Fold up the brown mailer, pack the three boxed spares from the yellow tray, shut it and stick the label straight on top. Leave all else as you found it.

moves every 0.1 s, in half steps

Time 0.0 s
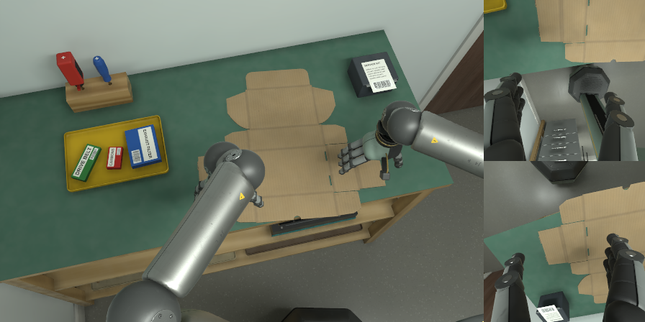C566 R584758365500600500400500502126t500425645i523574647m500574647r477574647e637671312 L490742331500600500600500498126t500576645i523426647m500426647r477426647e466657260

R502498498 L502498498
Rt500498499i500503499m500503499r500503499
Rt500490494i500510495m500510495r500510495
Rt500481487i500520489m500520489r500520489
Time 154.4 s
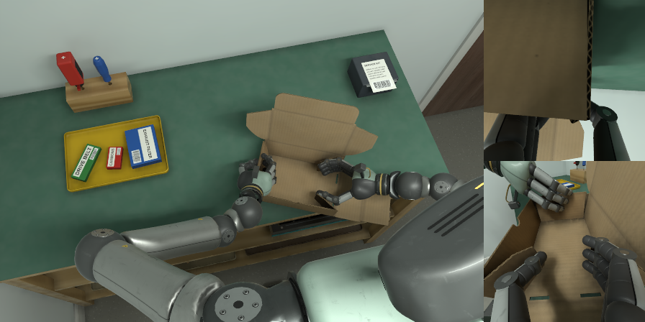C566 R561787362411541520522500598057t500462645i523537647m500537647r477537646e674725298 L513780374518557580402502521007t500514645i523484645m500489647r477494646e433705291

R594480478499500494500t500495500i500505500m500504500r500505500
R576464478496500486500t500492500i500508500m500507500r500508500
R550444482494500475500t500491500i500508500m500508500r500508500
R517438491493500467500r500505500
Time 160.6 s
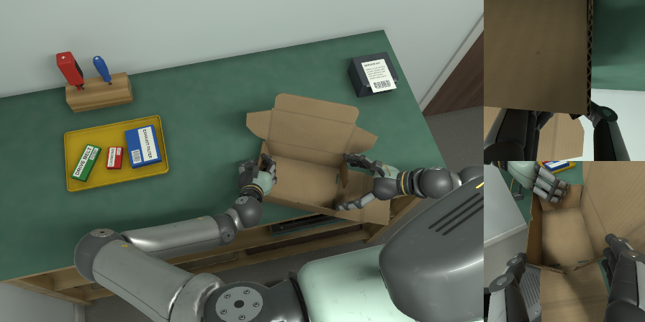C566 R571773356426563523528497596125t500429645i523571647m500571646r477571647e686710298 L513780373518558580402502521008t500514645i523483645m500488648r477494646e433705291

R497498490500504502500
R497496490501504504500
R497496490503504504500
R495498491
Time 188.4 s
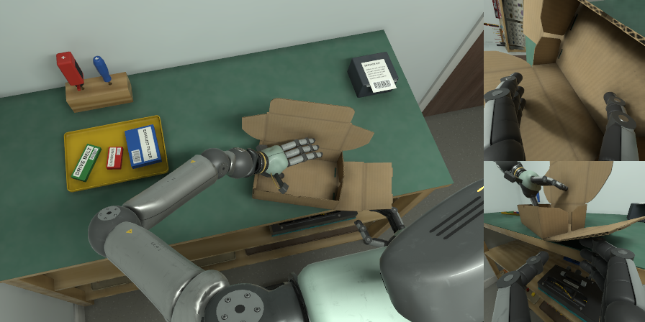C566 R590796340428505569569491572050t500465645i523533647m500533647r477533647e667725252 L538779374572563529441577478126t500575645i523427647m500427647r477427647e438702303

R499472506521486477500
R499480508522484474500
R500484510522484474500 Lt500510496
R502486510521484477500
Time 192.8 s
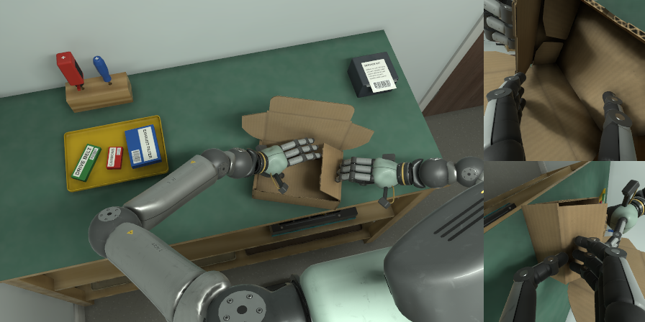C566 R572778363418554518446416507005t500498638i523525647m500521647r477513645e683713303 L538779374571564529441577477126t500573646i523432648m500427647r477427647e438702302

R492536499t500501501i500485496m500488497r500496499 Lt500511494i500490496
R492540499t500495503i500486497m500491498r500499500 Li500488495
R491542497t500490505i500489498m500493499r500501501 Lt500512494i500487495
R491542497t500486506i500491498m500495499r500503501 Lt500513494i500485494
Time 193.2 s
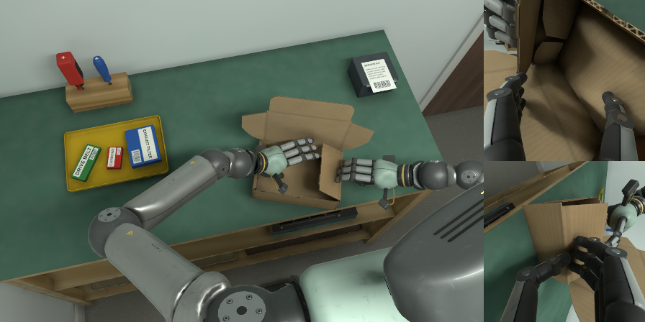C566 R572779363417552519448415507002t500501636i523526647m500521647r477513644e683713302 L537779374571564529441577477126t500573646i523434649m500427647r477427647e438702302

Rt500488507i500489498m500493499r500501501 Li500484494
Li500483493
Rt500489507i500486498m500491499r500499501 Lt500513493i500482492
Rm500490499r500498501 Lt500514493i500481492
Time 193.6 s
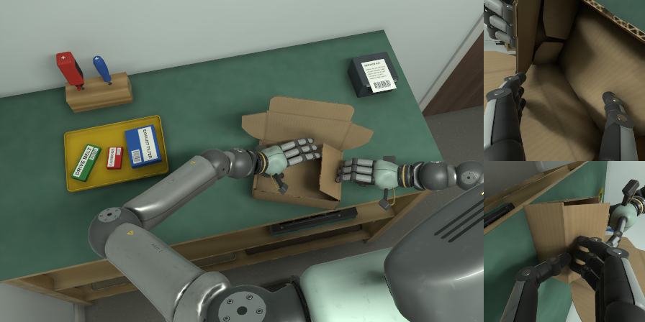C566 R572779363416551519449414506004t500501636i523528647m500523647r477515645e683713302 L538779374571564529441577477126t500573646i523432648m500427647r477427647e438702302

Rt500490506i500485498m500489498 Li500481492
Rt500491505r500497500 Li500481492
Lt500515493i500481491
Rt500499501i500483497m500487498
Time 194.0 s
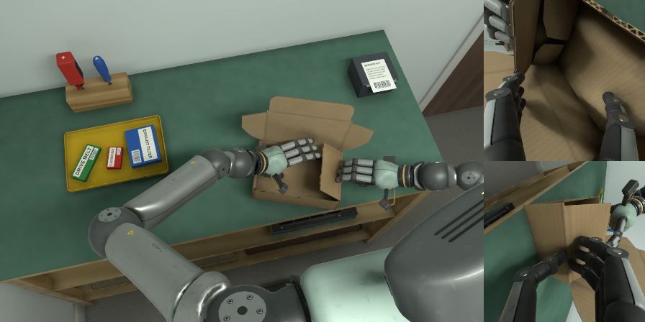C566 R573779363416551519449414506012t500494641i523528648m500523647r477515645e683713302 L538779374571564529440577477126t500573645i523430648m500427647r477427647e438702302

Rt500502499m500487497r500495499 Li500480491
Rt500503499i500482497 Li500479490
Rt500503499m500486497r500494499 Lt500516492i500479490
R488534498t500501499m500487497r500495499 Li500479489
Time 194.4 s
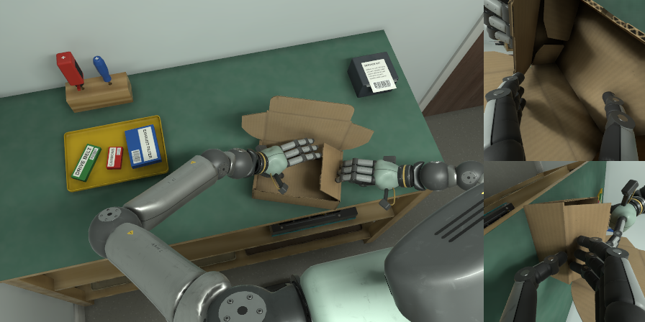C566 R573779363416551519449414506010t500496640i523528648m500523647r477515645e683713302 L538779374571564529440577477126t500573645i523430648m500427647r477427647e438702302

R486526498t500495502i500485498m500489498r500498500 Li500478489
R486520498t500485504i500490498m500495499r500503501 Lt500517492
R484516498t500483505i500492500m500497500r500505502 Li500478489
R484512498i500491499r500507502 Lt500517491
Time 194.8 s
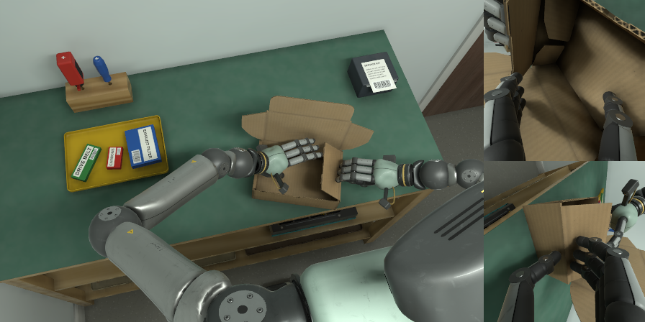C566 R572778363417553518448415507021t500483644i523527647m500522646r477517646e683713303 L538779374571564529440577478126t500574646i523426646m500427647r477427647e438702303

R484510498500502488500i500490500r500506502
R484506498500502488500t500494500i500492499m500501500r500505500
R484504498t500496500i500493500
R486502498500502490500m500503501 Li500484491
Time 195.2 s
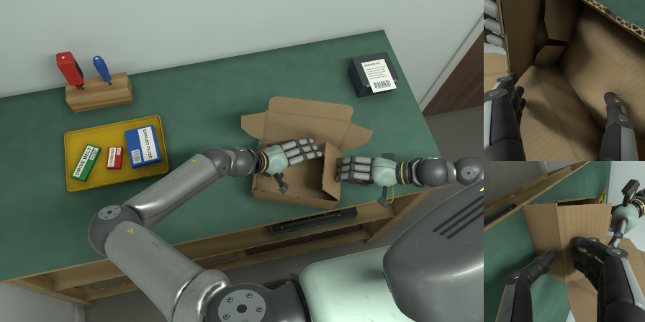C566 R571777363419556518445417508025t500477645i523522645m500519646r477522647e683712304 L538779374571564529439577478126t500576645i523422645m500427647r477427647e438702303

R488500498500502488500i500495502m500504502 Li500486492
R488502498m500503501 Li500492495
Rm500501500 Lt500513493i500511506
R498500498500502498500i500501501 Lt500512493i500515508
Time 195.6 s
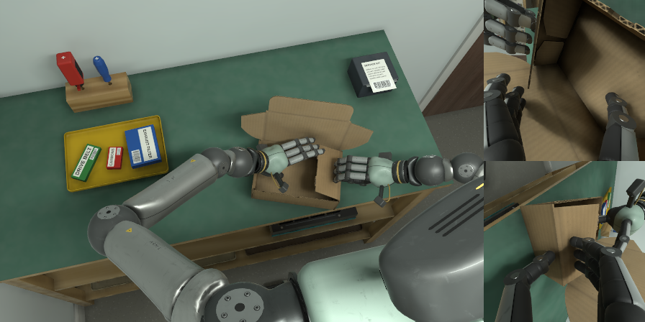C566 R570777363422559518441420508029t500476645i523517646m500523647r477523647e683713305 L538778374572563529440577478126t500578644i523416642m500427647r477427647e438702303

R500500498i500503501r500499500 Lt500511494i500513507
Ri500504501 Li500508504
Ri500504501 Lt500510495
Ri500504501
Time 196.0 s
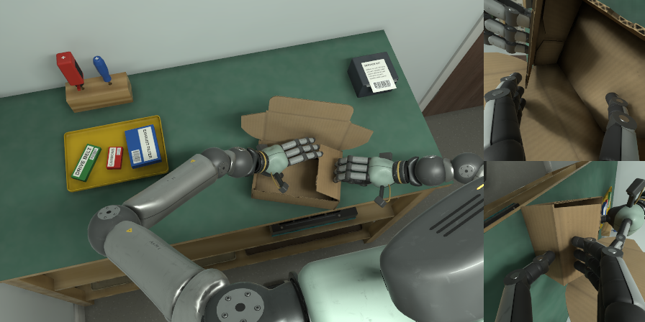C566 R570777363422560518441420509029t500476645i523520647m500523647r477522647e683713305 L538778374572563529440577478126t500577643i523427647m500427647r477427647e438702303

Ri500504501 Lt500509496i500501500
Ri500504500 Lt500509496
hold
Lt500508496
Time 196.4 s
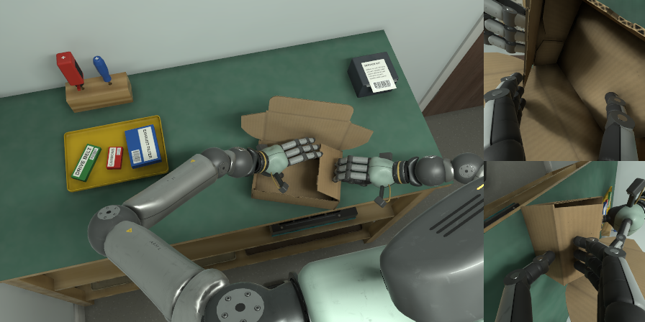C566 R570777363422560518441420509029t500476645i523523647m500523647r477522647e683713305 L538778374572564529440577478126t500577644i523427647m500427647r477427647e438702303

hold
R498502500 Lt500508496
R502508500501500504500 Lt500508496
R506516497501502506500 Lt500507496
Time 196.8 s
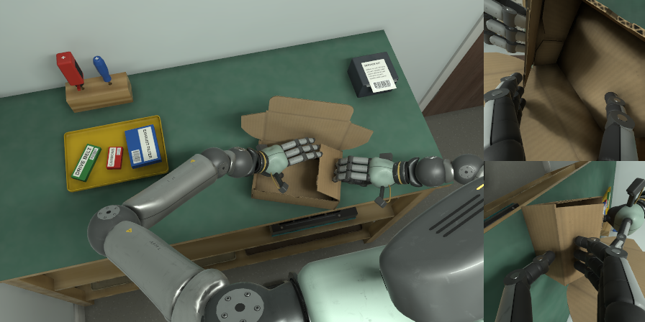C566 R570777363421559518442419509029t500476645i523525647m500523647r477522647e683713304 L538778374571564529440577478126t500576645i523427647m500427647r477427647e438702303

R504518497503502504500i500499500
R500520498i500497500
R498520498i500496499
R498520498i500495499m500497499 Lt500507497
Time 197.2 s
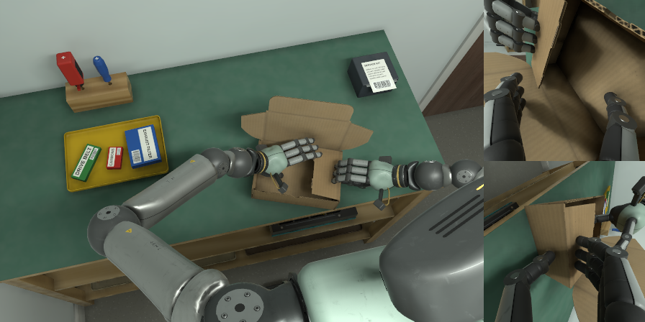C566 R570781363420556520444418508031t500476645i523527647m500525647r477523647e682714303 L538779374571564529440577478126t500575644i523427647m500427647r477427647e438702302

R496520499i500494499m500496499r500499500
R494520499i500493499
R496516499m500496499
Ri500494499m500496499
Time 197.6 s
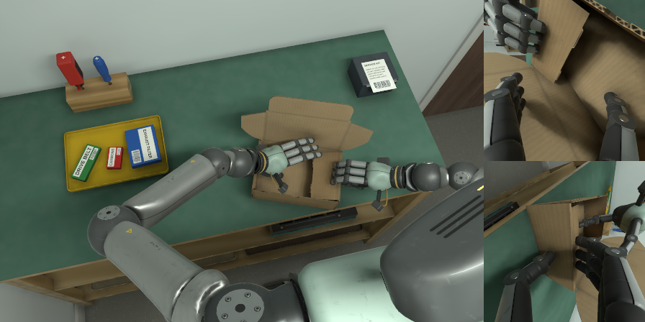C566 R570783363420556520444417508030t500476645i523525647m500524647r477524647e681716303 L538778374571564529440577478126t500575644i523427647m500427647r477427647e438702303

Rm500495499r500497499
Ri500493498
Rt500503499i500494498m500496499r500496499 Lt500506497
R498504498497500490500t500505499i500495499
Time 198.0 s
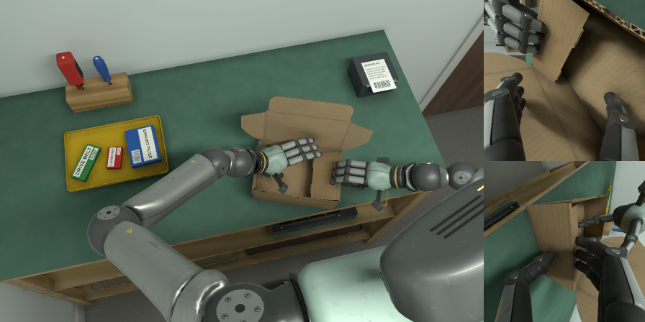C566 R570783363420557520443418508030t500477644i523525647m500524646r477524647e681716303 L538779374571564529440577478126t500575644i523427647m500427647r477427647e438702303

R496498499495500483500i500496499m500497499 Lt500506498
R494498499496500476500
R492498499496500472500
R490502498493498471500
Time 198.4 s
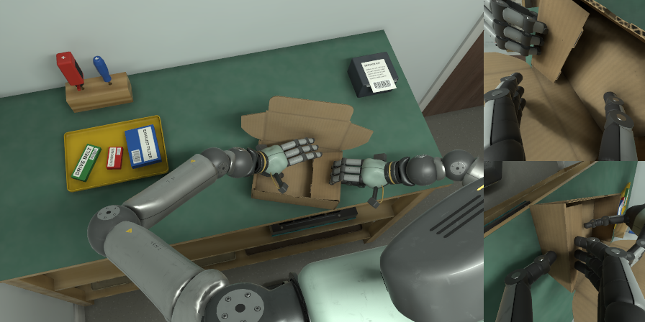C566 R569782363431571518430429511027t500478644i523523646m500523646r477523646e679716308 L538778374571564529440577478126t500575645i523427647m500427647r477427647e438702303

R490506498493498469500t500502499i500498500r500498500
R490508498495500464500t500501500i500499500m500499500r500499500
R491510497494500462500t500499500i500501500m500501500r500501500
R491512497492500463500
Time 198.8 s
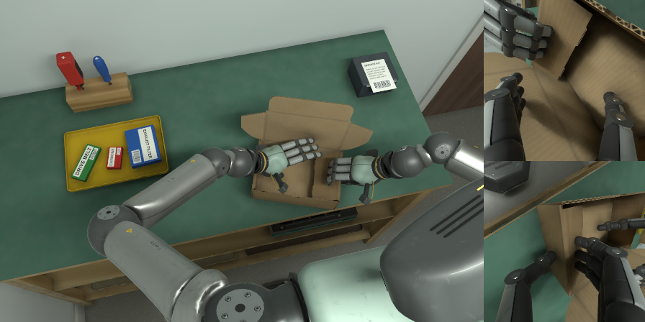C566 R568783364451586515415449513028t500478644i523525646m500524646r477524646e671719318 L538778374571564529440577478126t500575645i523427647m500427647r477427647e438702303

R493516497492500463500
R495516497494498462500e427504576
R497518496494498462500t500497500i500501500m500502500r500501500e426490582 Lt500506496
R500518498492498463500t500492500i500505500m500506500r500506500e422480585
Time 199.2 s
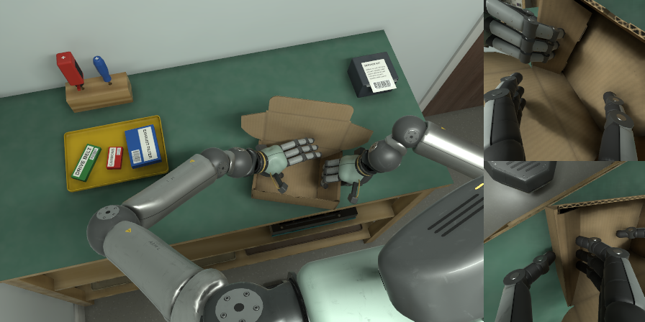C566 R567786363475596510405473514033t500476644i523527646m500527646r477526646e657720333 L538779374571564529440577478126t500574645i523427647m500427647r477427647e438702302

R500518498492498463500t500489500i500508500m500508500r500508500e422452597
R500518498493500465500t500492501i500507500m500508501r500507500e419422607
R506516501493500467500t500502501i500502500m500503501r500502500e420414595 L501506496t500507497
R508510501497500478500i500501500r500501500e445448553 L501476492500502500500
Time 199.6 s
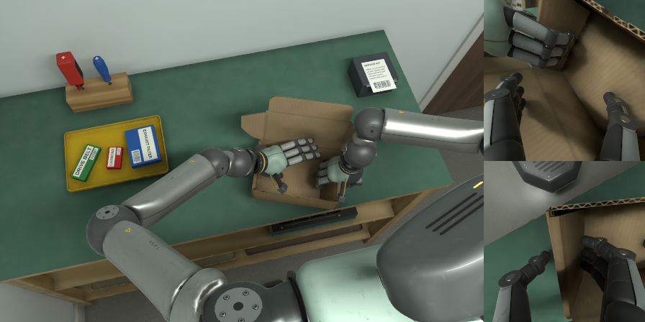C566 R568789364499600506401498515047t500470645i523534646m500535647r477534646e641706354 L537778374571564528440577478126t500576644i523427647m500427647r477427647e438702302

R506504499498500490500t500505500m500499500e476482518 L500444486499506506500
Rt500505500e492498503 L502434486498512516500t500500501
Rt500506500 L504448485498516527500t500496502
L502454488497518531500t500495503
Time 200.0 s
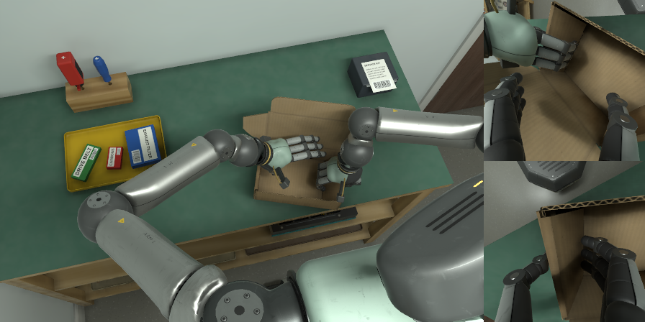C566 R568789364501600505401500515041t500476645i523534646m500534647r477534646e638703356 L537767371563574522427567483126t500578644i523427647m500427647r477427647e436693306

Rt500505500 L498458488495518531500
Rt500505500 L498458488495518531500
Rt500505500 L498462488497516531500
Rt500510496i500494499m500494499r500494499 L498476490497510519500e524462535
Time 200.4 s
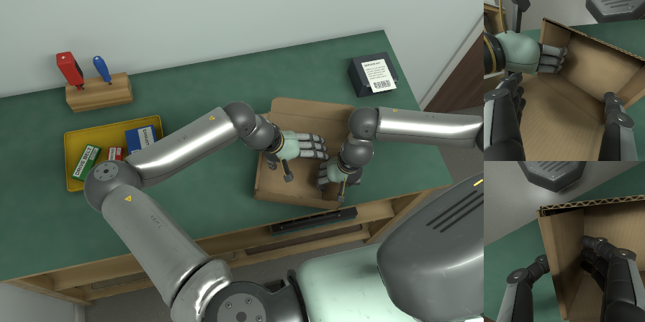C566 R569790364501600505401500515037t500479645i523535646m500534647r477534646e638703356 L536759369547587513413548491126t500575645i523427647m500427647r477427647e441682317

Rt500520491i500488498m500488498r500488498
Rt500527486i500483497m500483496r500483497
Rt500522488r500486497 L500500498500500500500
Rt500520490i500486497m500484496r500485496
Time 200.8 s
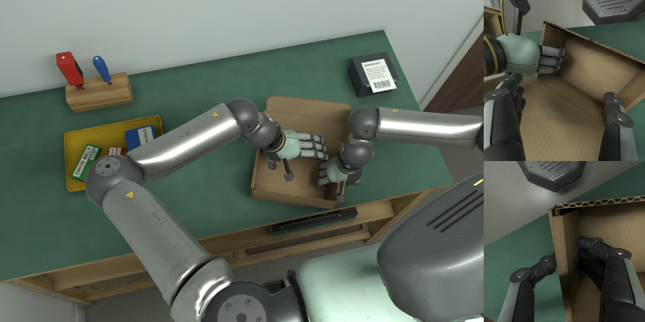C566 R568790364501600505401500515021t500489642i523527645m500527645r477527645e638703356 L535759368546588512412547491126t500575645i523427647m500427647r477427647e442680318

Ri500486497
Rt500520490m500486497r500486497 L502498498
Rt500520490i500488497m500487497r500487497
L502498498
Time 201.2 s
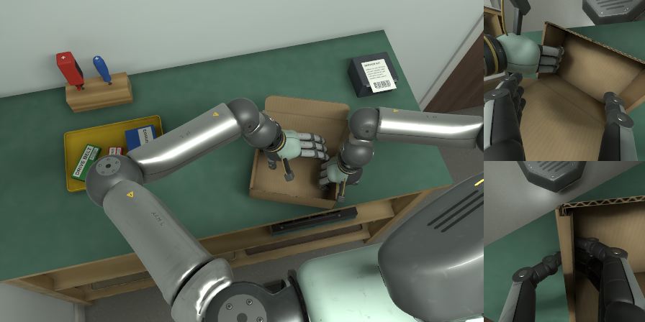C566 R568790364500600505401500515012t500493641i523522645m500522645r477522645e638703356 L535758368546588512412547491126t500575645i523427647m500427647r477427647e442680318

R501498496t500518491i500489497m500488497r500488497
hold
Rt500516492i500490497m500489497r500489497
Rt500515493
Ri500490498m500489497r500489497
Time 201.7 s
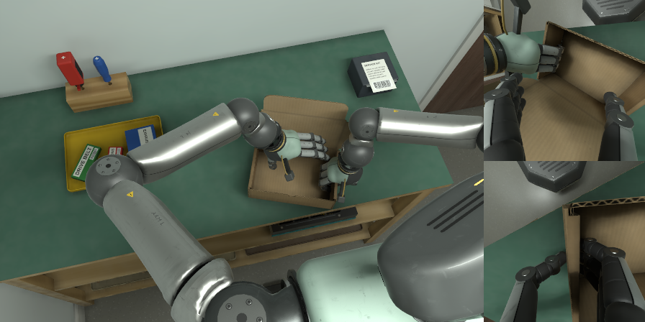C566 R569790363501600505401500515004t500497640i523518644m500518645r477518644e638703356 L536758368546588512412547491126t500575645i523427647m500427647r477427647e442680318

R494498501t500516492i500489497 L486500502501500504500t500501500i500499500m500499500r500499500
R485498508500498500500m500488496r500488496e480484515 L459502508500502510500
R476498516500494500500e471472523 L435504514500502514500i500499500
R469498519500494500500e465470524 L425506515500502514500
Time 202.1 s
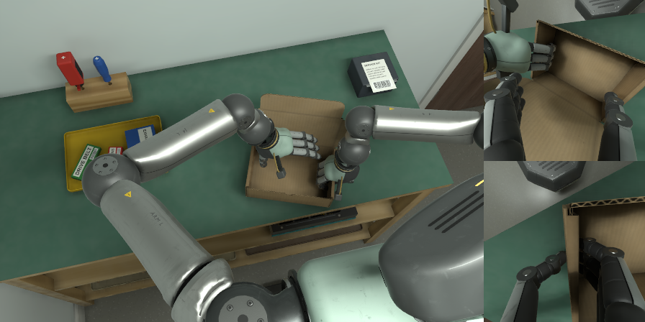C566 R566790365501600505401500513004t500497641i523518645m500518645r477518645e635700359 L527759370541591511409541492126t500576645i523426647m500426647r477426646e441677318

R465498520500494500500t500517491i500488496m500487496r500487496e461472522 L422506516498502514500
R463498524500492500500e457468523 L419506514498500514500
R462498526500490500500e452472519 L416504517498500514500
R458496527502490500500e448470518 L413506515498500514500
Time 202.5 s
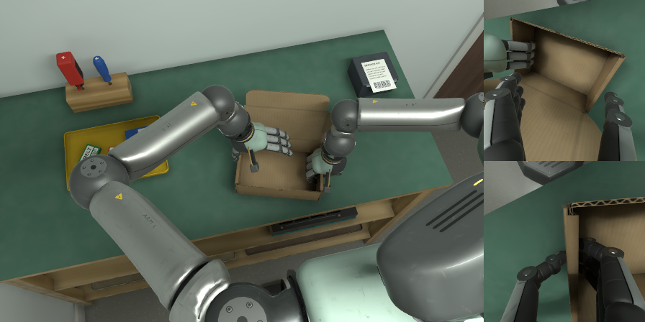C566 R559790370500600505400500508004t500497642i523518645m500518645r477518645e625694363 L511760374532594510406533492126t500576645i523426647m500426647r477426647e437673315

R456498529502492500500e446474514 L413506515498498514500
R454498531500492500500 L411506514498498516500
R452498532500490500500 L409504512498498516500
R452496532500490502500 L411504512498498514500
